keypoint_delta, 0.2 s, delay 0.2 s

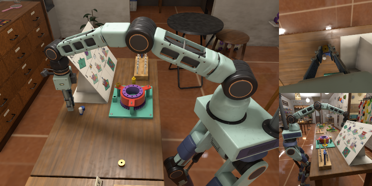R -319 662 730, 0 100 0, -12 0 99, 24. Base. Camera 1573, 0 63 78, 100 0 0

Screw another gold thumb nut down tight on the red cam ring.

R554470497506500526493500471
